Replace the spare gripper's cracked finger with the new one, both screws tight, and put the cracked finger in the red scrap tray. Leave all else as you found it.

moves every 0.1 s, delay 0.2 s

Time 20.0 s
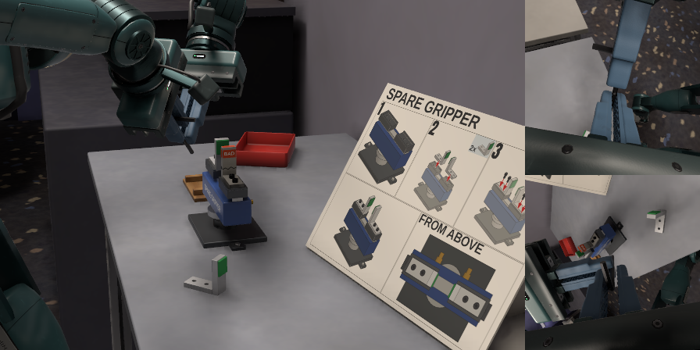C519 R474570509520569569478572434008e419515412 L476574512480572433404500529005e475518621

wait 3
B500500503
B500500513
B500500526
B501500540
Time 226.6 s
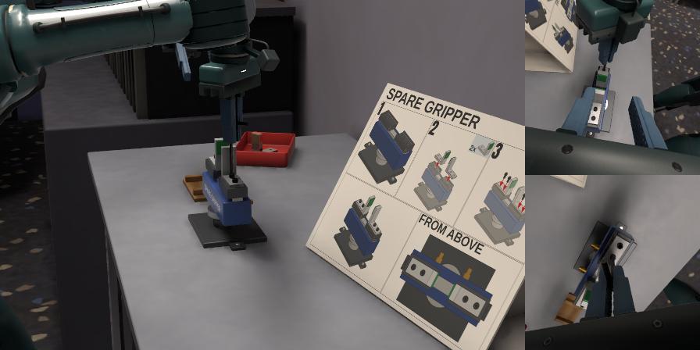C519 R489591571500600500440500420005e486529495 L476570601522558421404500472042e392537666

R499502500501557500500
R499502500501557500500
R499502500501559500500
R499502501500558500500e498493502
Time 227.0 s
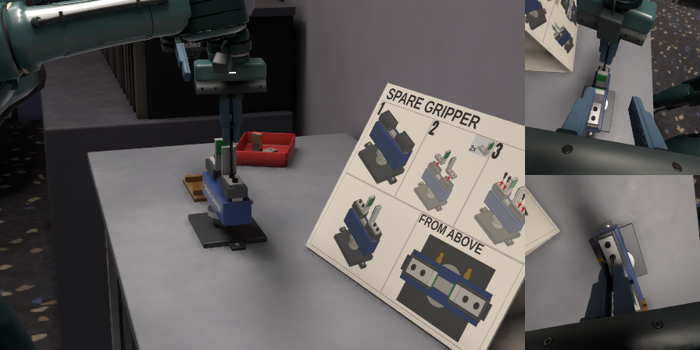C519 R488591570500600500400500496005e486526495 L476570601522558421404500472042e392537666

R499501501500558501500
R499501501500558501500
R500501501500558500500
R500501501500558500500e497491503
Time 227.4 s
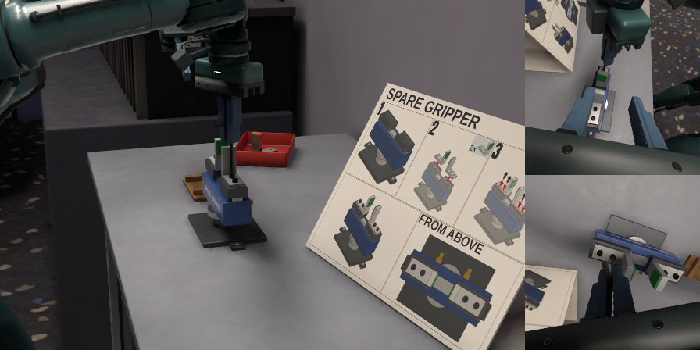C519 R488591570500600500434500576005e485523496 L475570601522558421404500472042e392537666

R500501501500557500500
R500501501500557500500
R501501501500558500500
R501502501500559500500
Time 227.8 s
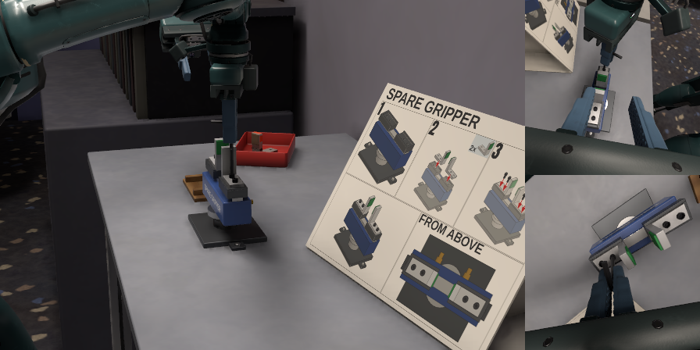C519 R488592571500600500517500598005e484520497 L476570601522558421404500472042e392537666

R501502501500558500500
R501502500501553500500e495488505
R501501500500532500500
R501501500500511500500
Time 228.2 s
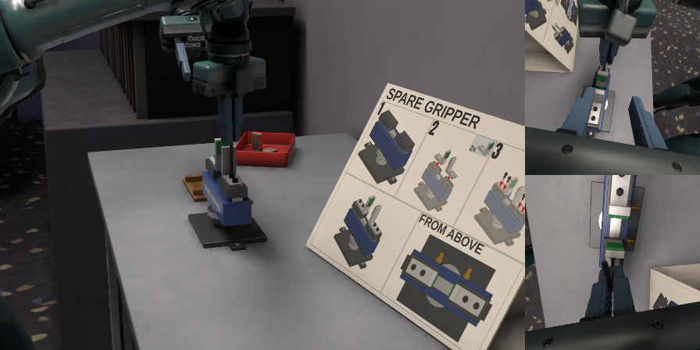C519 R488592571500600500588500548005e483516499 L475570601522558421404500472042e392537666

hold
hold
R500498500500494499500
R500495500500485499500
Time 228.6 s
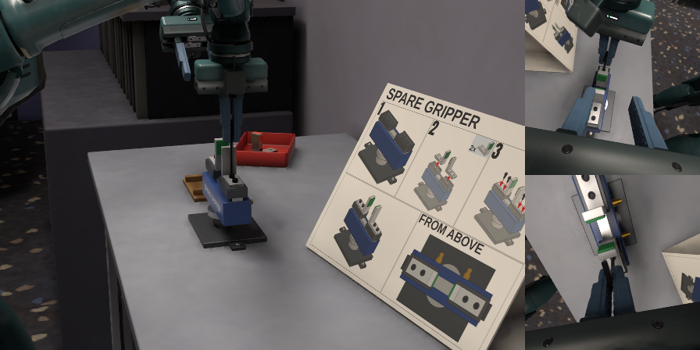C519 R488592571499600500598501520005e482514499 L476570601522558421404500472042e392537666

R500494500500467500500
R499497499499450500500
R499499499499443500500
R499500500500442500500
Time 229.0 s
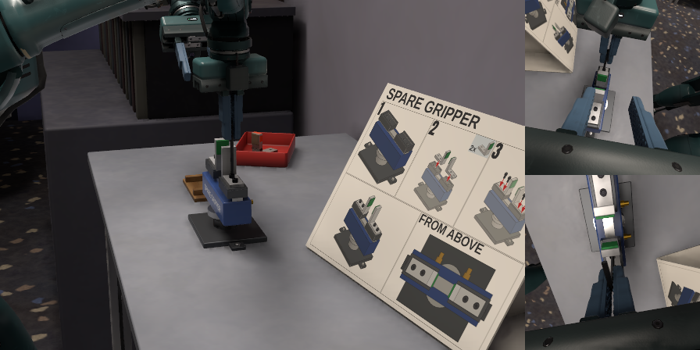C519 R488590571500600500589500546005e482514499 L476570601522558421404500472042e392537666

R500500499500443500500
R500500499500442500500
R500500499500441500500
R500500499500441500500
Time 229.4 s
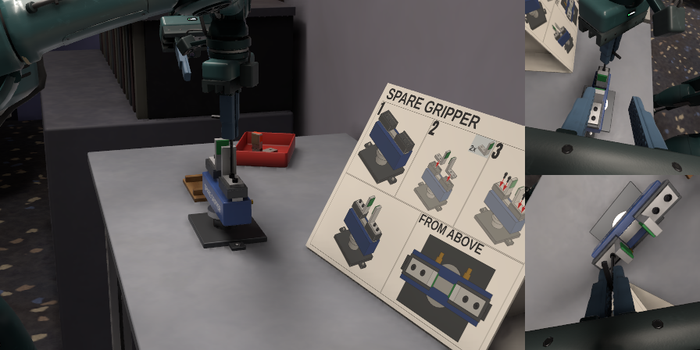C519 R488590571500600500522500597005e484519497 L476570601522558421404500472042e392537666

R500500499500442500500
R500500499500442499500
R500500499499442499500
R501499500499442500500
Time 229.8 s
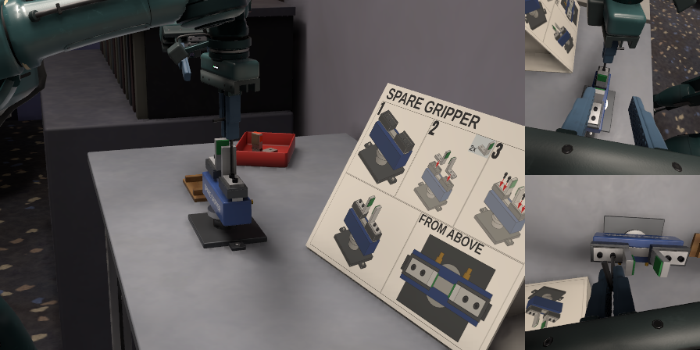C519 R488590570500600500438500578005e485523496 L476570601522558421404500472042e392537666

R501499500500442500500
R501500500500442500500
R501501500499442500500
R501500501499441500500e500502501
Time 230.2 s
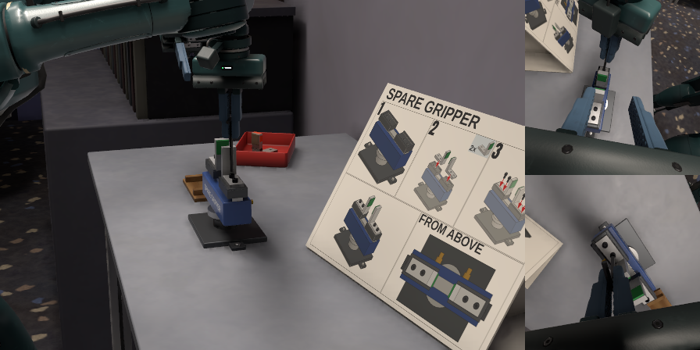C519 R488589570500600500400500500005e486526495 L476570601522558421404500472042e392537666

R501500501499441500500
R501500500500442500500
R500500500500442501500
R500499501499442500500
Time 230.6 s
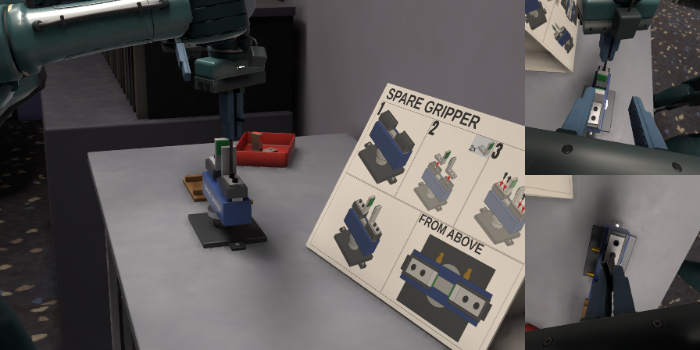C519 R489589571500600500437500422005e486528495 L476570601522558421404500472042e392537666

R500499502499441500500
R500500501500442500500
R500500501500448500500
R500501500500458500500
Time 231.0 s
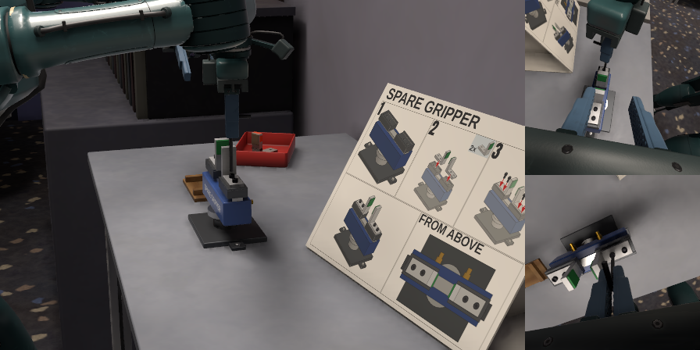C519 R489589571500600500521500402005e486530496 L476570601522558421404500472042e392537666

R500502500500476500500
R500503500500492500500
hold
hold
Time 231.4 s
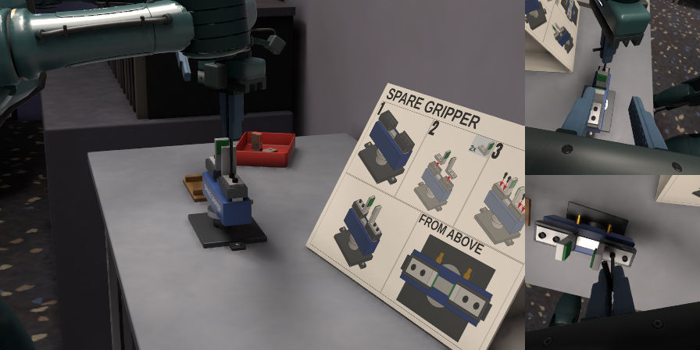C519 R489590571500600500573501432005e487532495 L476570601522558421404500472042e392537666

hold
hold
R500501501
R500503501
R500505500
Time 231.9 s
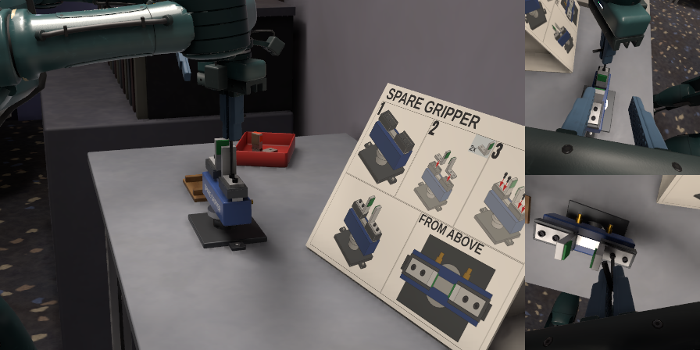C519 R489590571500600500574501433005e487532495 L476570601522558421404500472042e392537666

R500504500
hold
hold
R500501500500524500500
R500501499500549500500e500496499
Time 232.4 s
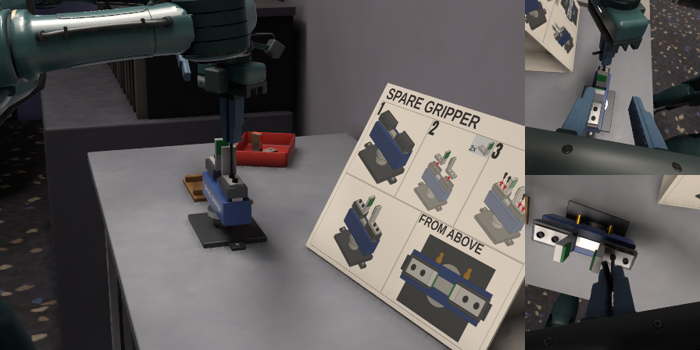C519 R489591571500600500574500433005e487533496 L476570601522558421404500472042e392537666

R500502499500557500500
R500502499500557500500
R500502499500558500500
R500502499501558500500e499493499
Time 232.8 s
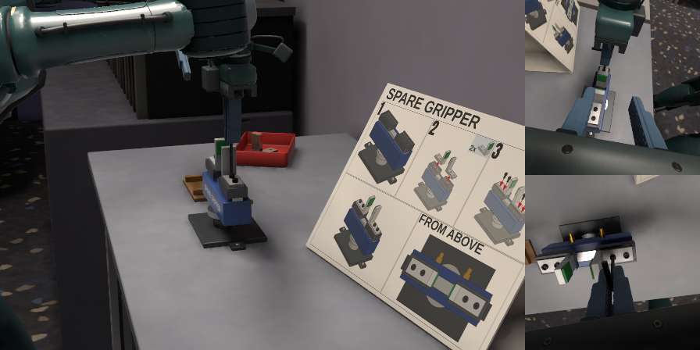C519 R489591571500600500535500406005e487531496 L476570601522558421404500472042e392536666

R499502499501557500500
R499502499501557500500
R499502499500557500500
R499502500500558501500
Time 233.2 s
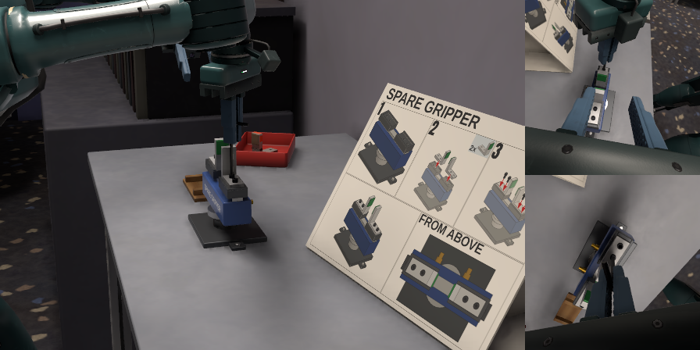C519 R489592571500600500441500419005e486529495 L475570601522558421404500473042e392537666

R499502500501558500500
R499502500501558500500
R499502500500557500500
R499502501500558500500
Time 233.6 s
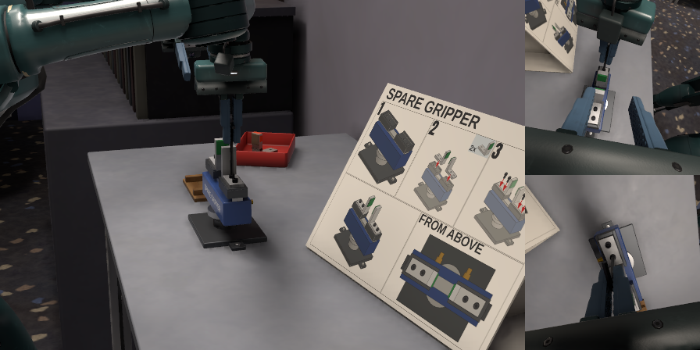C519 R488592570500600500400500494005e486527495 L476570601522558421404500472042e392537666

R499502501500558500500
R500502501501558500500e498491503
R500502501501557500500
R500502501500558500500
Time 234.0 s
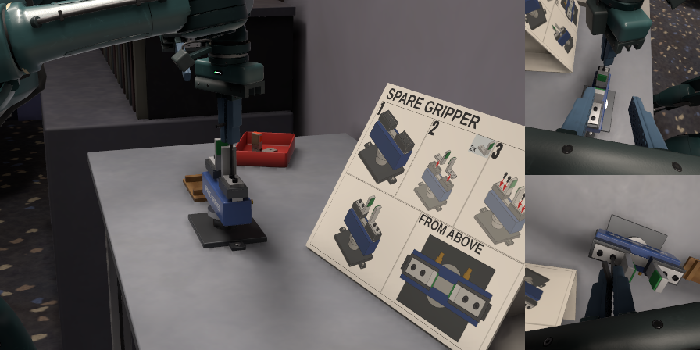C519 R488592570500600500425500566005e486525496 L476570601522558421404500472042e392537666

R500502501500557500500
R501502501500558500500
R501502501500558500500
R501502501500554500500
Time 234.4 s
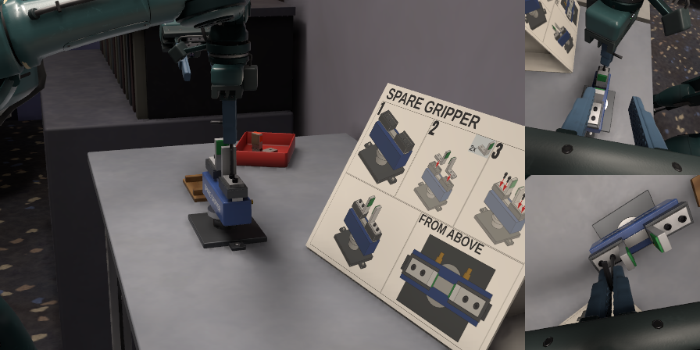C519 R488592571500600500513500599005e485522497 L476570601522558421404500472042e392537666

R501502500500533500500
R501502500500512500500
hold
hold
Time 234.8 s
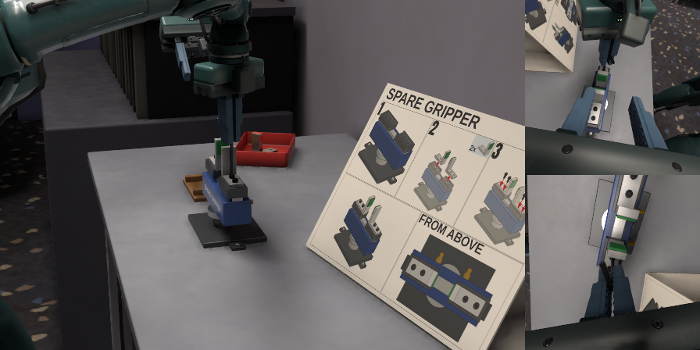C519 R488592571500600500573500568005e484519498 L475570601522558421404500472042e392537666

R500502500500508500500
R500502500500513500500
R500501500499510500500
hold
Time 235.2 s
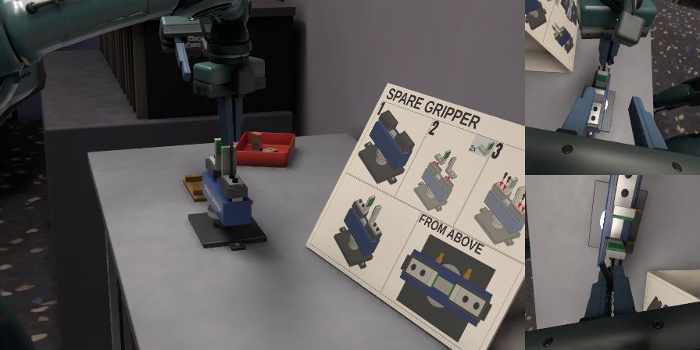C519 R488592571500600500577500564005e484519498 L475570601522558421404500472042e392537666

hold
R500501500499485501500
R500500500499471501500
R500492500500479500500
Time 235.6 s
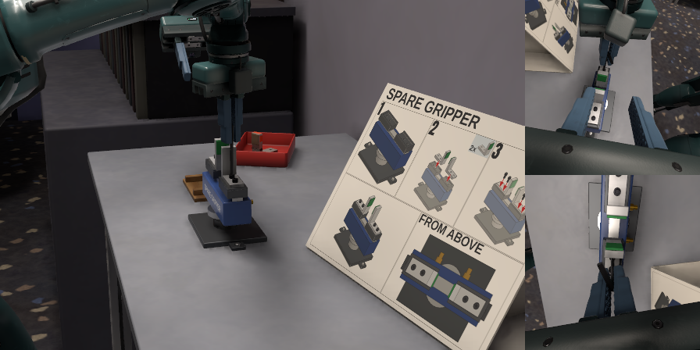C519 R488592571501600500584499555006e484518498 L476570601522558421404500472042e392537666

R500480500500492500500
R499467499
R497461498501502500500
R494469497506513502500
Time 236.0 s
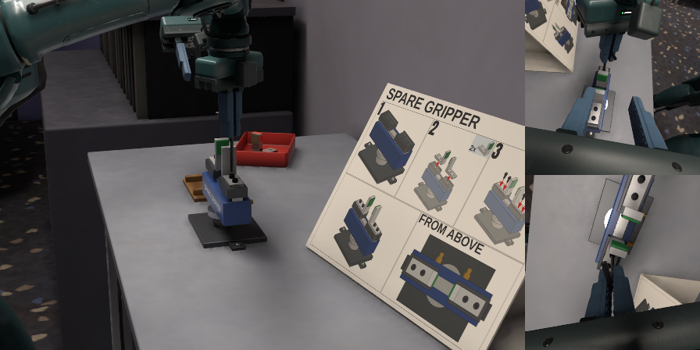C519 R488588571500600500565500576005e484518497 L476570601522558421404500472042e392537666

R493482496511524505500
R493490497514532508500
R493494499515535511500e502498468
R493497499513529511500
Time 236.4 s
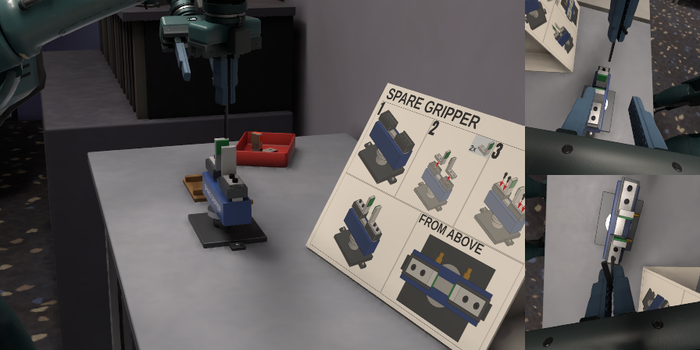C519 R486575570497600509579497562005e483512490 L476570601522558421404500472042e392537666

R495498498509523510500
R495499499507520509500e499498483
R493499499508519510500e487470489
R491497498510524515500e473447492
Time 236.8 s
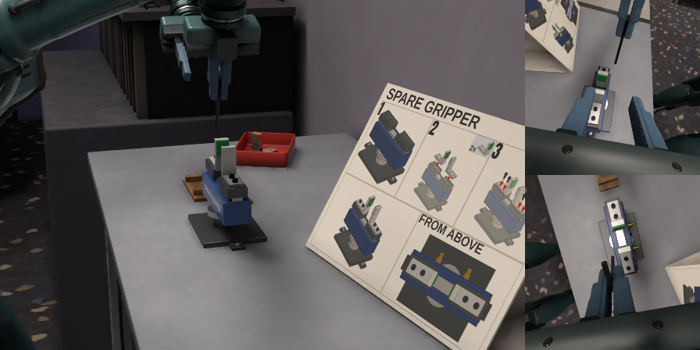C519 R483573569491595530598503521005e484512478 L476570601522558421404500472042e392537666

R492496497511529519500e471452494
R493496497512531522500e479470490
R492496497512531525500e488486485 L500499498500500500490
R491496496511530528500e496499480 L497498490499500500500
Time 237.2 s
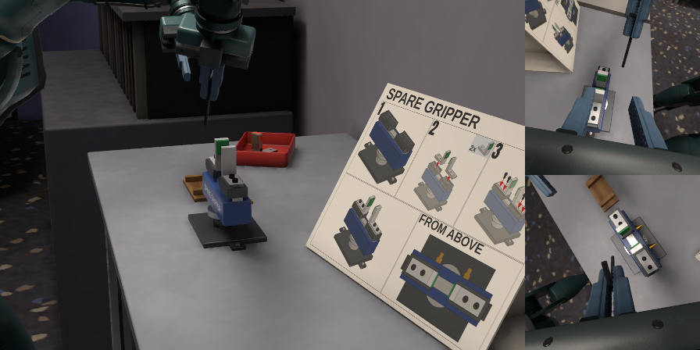C519 R480572568485587547596524485005e475495474 L475570601522558421404500472042e392537666

R490496496510528529500e502508476 L494495480
R490496495510526532500e506516473 L491492467498500499500
R491496495510523533500e508522472 L488491458497500499500
R493496496508518528500 L489493456497499499500
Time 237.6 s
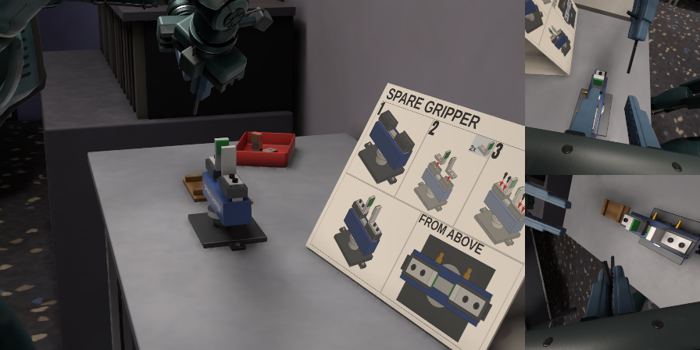C519 R476570567480570568563563454005e472493466 L474569597522557421404500472032e392536666

R495496497505512520500 L492496460
R497498499503506511500 L496502469498500500500
L501507477e514497497
R500500500 L504510482
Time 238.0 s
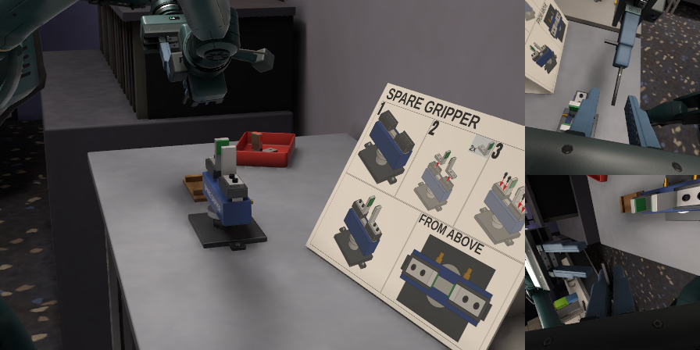C519 R473569565477554581521584450005e475502455 L470566580524554419404500472032e395535665

L505510484
L503507490
hold
hold
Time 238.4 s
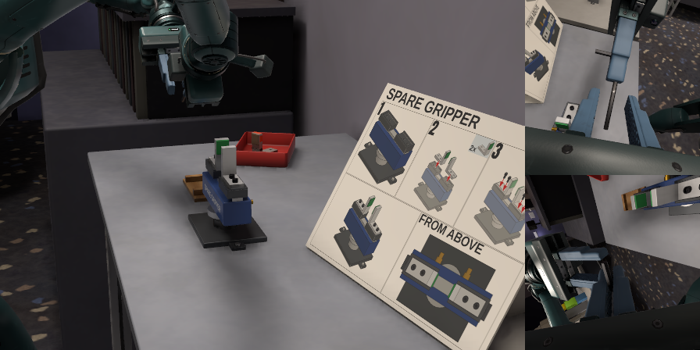C519 R473569564476551583514586451005e475503454 L471570569524553419404499472032e402535663

hold
hold
L500502500
L499503500500500500468
L499503500
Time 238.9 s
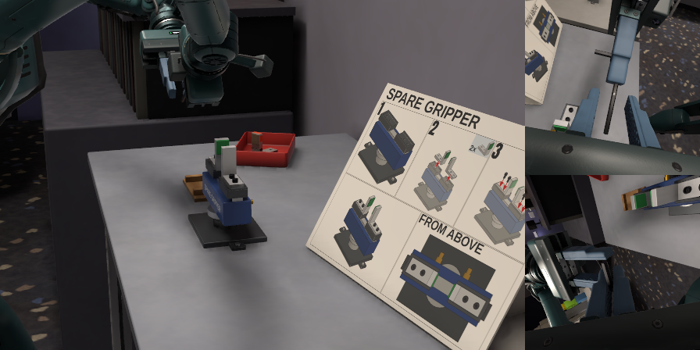C519 R473569564476551583514586451005e475503454 L471571569524553419404500472032e403535663

hold
hold
hold
hold
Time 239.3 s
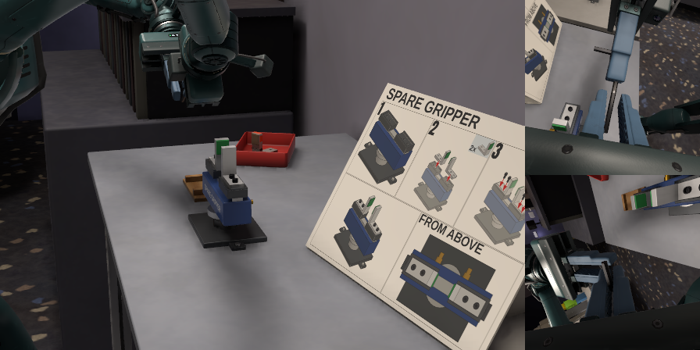C519 R473569564476551583514586451005e475503454 L471572569524553419404500472011e403535663

hold
hold
R500500500500500500525
hold
hold
